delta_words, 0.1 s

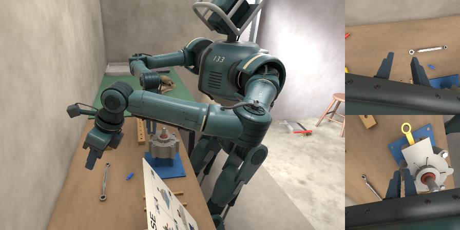R -76 451 768, 0 100 0, 100 0 -4, 9. L -206 378 486, -41 91 8, 18 -1 98, 38. Base. Camera 598, 1 44 90, 100 -2 0

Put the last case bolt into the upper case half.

R down 7 cw 11 close 1 L right 0 B500500500
